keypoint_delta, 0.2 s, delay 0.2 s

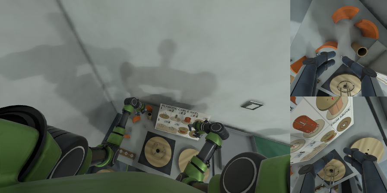R 370 804 209, 0 100 0, 66 0 -75, 24, tips 0 -21 145, 12 20 147, -12 20 147. L -41 864 394, -2 100 -1, 97 2 24, 16, tips 0 17 145, 12 -16 147, -12 -16 147. Base. Camera 1033, 0 83 56, 100 0 0

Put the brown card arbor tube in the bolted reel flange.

R500500500503500496498500503t500500500i500500499m500500499 L565541520509498501499500505t500500500i500500500m500500500 B500500500
